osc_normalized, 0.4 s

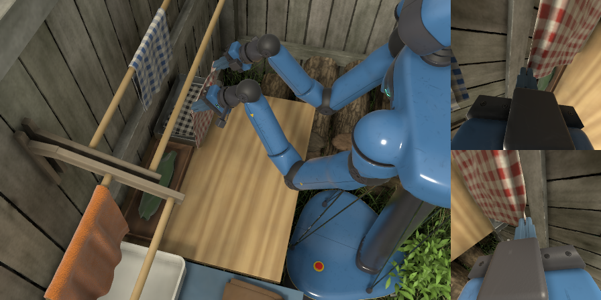R 655 -116 312, 79 11 -60, 59 8 80, 2. L 642 80 312, 80 9 -60, -59 -8 -80, 2. Base. Camera 152 812 1423, 25 -47 -85, -91 -41 -5

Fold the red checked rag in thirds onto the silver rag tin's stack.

[0.137, -0.184, 0.014, 0.003, -0.018, 0.017, 0.96, 0.104, -0.186, 0.015, 0.021, -0.011, 0.027, 1.00, 0.000, 0.000, 0.000]
